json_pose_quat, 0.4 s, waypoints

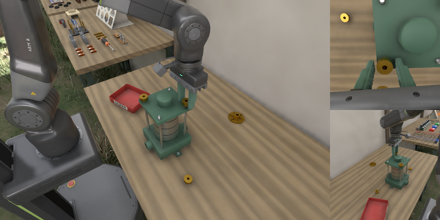R 473 -225 217, 0 0 -100, -7 100 0, 37. Camera 206 -574 604, 34 63 -70, 86 -51 -4
{"arm": {"position": [0.473, -0.225, 0.217], "rotation": [0.000, 0.035, -0.999, -0.001], "gripper": 0.037}}

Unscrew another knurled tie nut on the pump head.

{"arm": {"position": [0.473, -0.225, 0.218], "rotation": [0.000, -0.069, -0.998, -0.001], "gripper": 0.000}}
